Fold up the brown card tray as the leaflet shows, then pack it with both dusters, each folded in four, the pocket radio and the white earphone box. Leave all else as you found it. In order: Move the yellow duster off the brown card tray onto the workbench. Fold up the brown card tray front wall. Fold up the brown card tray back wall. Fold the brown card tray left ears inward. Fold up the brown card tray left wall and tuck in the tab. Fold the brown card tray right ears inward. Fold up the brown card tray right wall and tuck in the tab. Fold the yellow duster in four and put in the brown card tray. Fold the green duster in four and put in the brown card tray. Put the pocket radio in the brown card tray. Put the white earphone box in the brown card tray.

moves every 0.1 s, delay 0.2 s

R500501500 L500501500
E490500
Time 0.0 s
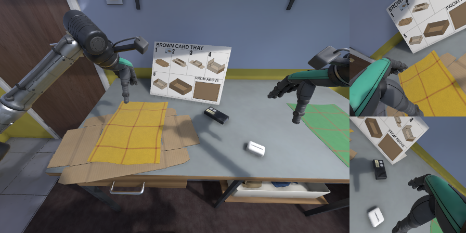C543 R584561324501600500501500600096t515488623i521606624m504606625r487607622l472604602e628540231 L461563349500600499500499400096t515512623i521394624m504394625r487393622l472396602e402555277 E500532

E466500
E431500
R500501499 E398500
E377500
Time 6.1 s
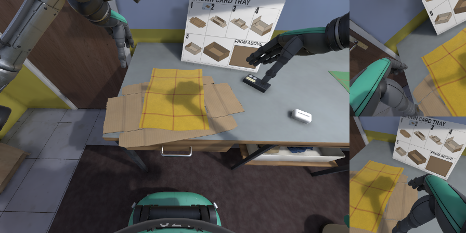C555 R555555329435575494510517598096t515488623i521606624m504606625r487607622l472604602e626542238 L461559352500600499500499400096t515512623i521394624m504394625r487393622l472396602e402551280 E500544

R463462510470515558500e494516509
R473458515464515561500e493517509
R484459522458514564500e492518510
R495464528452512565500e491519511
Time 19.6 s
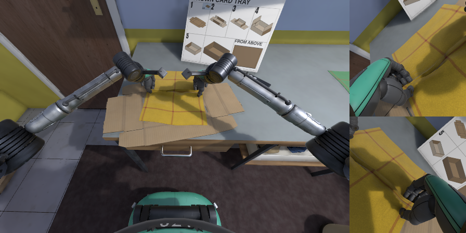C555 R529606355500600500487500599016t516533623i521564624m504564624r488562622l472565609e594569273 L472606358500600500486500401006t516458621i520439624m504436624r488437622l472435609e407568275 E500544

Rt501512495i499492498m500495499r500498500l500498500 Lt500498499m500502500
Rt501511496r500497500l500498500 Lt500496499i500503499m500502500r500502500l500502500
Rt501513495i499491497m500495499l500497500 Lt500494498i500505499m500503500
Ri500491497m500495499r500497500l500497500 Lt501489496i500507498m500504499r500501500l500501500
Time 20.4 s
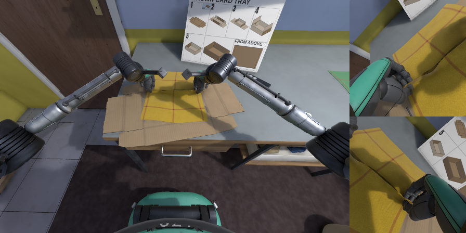C555 R529606355500600500487500599000t516544620i521559624m504559624r488557622l472559609e594569273 L472606358500600500486500401000t516456621i521440624m504441624r488442622l472440609e407568275 E500544

Rt503522488i499484494m500491497r500499500l500499500 Lt503476488i499517494m501507498r500501500l500501500
Rt503525486i499482492m500490496r500498500l500498500 Lt504474486i499518493m500508497r500502500l500501500
Rm501490496r500498500 Li499519492m500509496l500502500
Rt503526486i499481492r500498500 Lt504473485i500520492r500502500
Rm501490496l500499500 Ll500502500
Lm500509496
Rm500489496r500499500l500499500 Lm500510496r500501500
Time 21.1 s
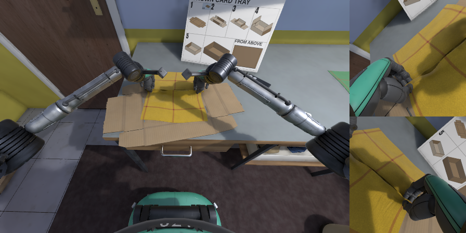C555 R529606355500600500487500599000t516545621i519559625m504558625r488555622l472557609e594569273 L472606358500600501486500401000t516455621i521440625m504442624r488445622l472443609e407568275 E500544

Ri502480492
hold
Rt505527485i502479492r500499500l501499500 Lt503473484
Rm501489495 Li497521492
Rr500499500
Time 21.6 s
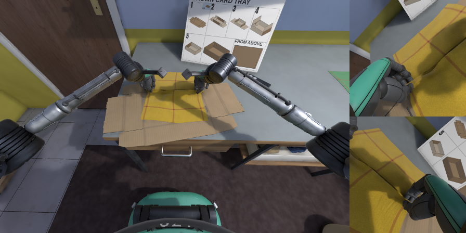C555 R529606355500600500487500599000t516545621i519559625m504557625r488554622l472556609e594569273 L472606358500600501486500401000t517455621i523440625m504442624r488446622l472444609e407568275 E500544

Rt503528484m501488495r500498500l500499500 Lt502472484
Ri498479491 Lr500501500l501501500
Lm501510496
hold
Ll500501500
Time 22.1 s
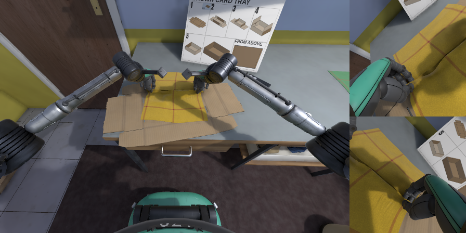C555 R529606355500600500487500599000t517544621i520558625m505557625r488552622l472554609e594569273 L472606358500600501486501401000t518455621i524441625m503443624r488446622l472444609e407568275 E500544

R500502500 L500503499t502471483i495521491
R500500500 L500501499
R500497500 L499498500
R501494500 L499495500
R501491500l500499500 L498492500500500500500r500501500
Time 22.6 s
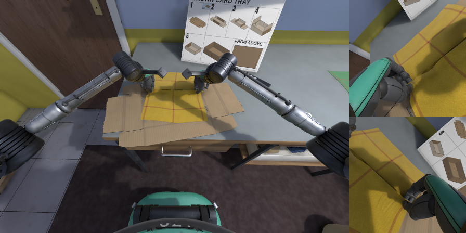C556 R529606355500600500487500599000t516544621i519559625m505557625r488552622l472554609e594569273 L473606357500600500486500401000t515455621i516440625m504444624r488447622l473445609e407568275 E500544

R501489500 L498490500
R501488500 L498489500
R501488500 L499487500
R501486500 L499485500
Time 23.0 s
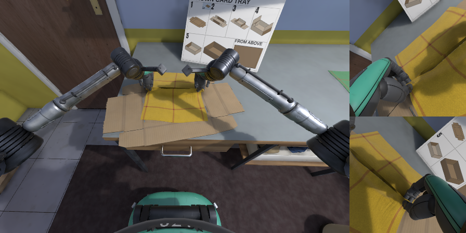C555 R529602355500600500487500599000t516544621i519559625m505557625r488552622l472553609e594568273 L472602357500600500485500401000t515455621i516440625m504444624r488448622l473445609e407567275 E500544

R501483500 L499482500
R501479500 L499479500
R501477501 L498477500
R501476501 L499476500
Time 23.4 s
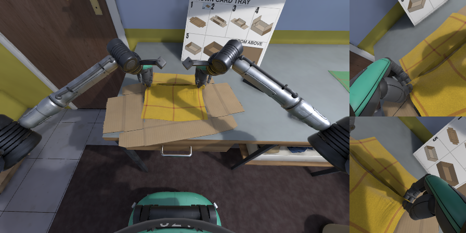C556 R529595355500600500487500599000t516544621i519559625m505557625r488552622l472553609e594566275 L472595357500600500486500401000t515455621i517440625m504444624r488448622l473445609e407565277 E500544

R501476501 L499476500e499487507
R501476501 L499475500
R501475501 L498475500
R501476500 L498475500
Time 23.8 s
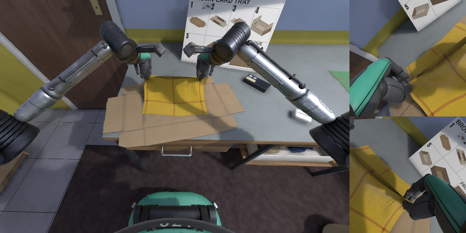C556 R529585355500600500487500599000t516544621i519559625m505557625r488552622l472553609e593562277 L472585357500600500486500401000t515455621i517440625m504444624r488448622l473445609e407560279 E500544

R501476500e499486507 L499475500
R501476501 L499476501
R502476502501500500500 L499476501
R501477504502500500500 L498477502502500500500
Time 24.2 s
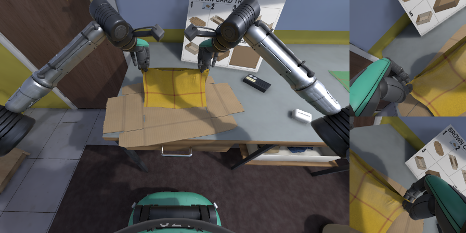C555 R529575356500600500487500599000t516544621i519559625m505557625r488552622l472553609e593558280 L473575357500600500485500401000t515454621i517440625m504444624r488448622l473445609e408557282 E500544

R501477506503500500500 L498477504503500500500
R501478508504500500500 L498478507504500500500
R501479510506500500500 L499478510506500499500
R501480512507500501500 L499479511507500499500
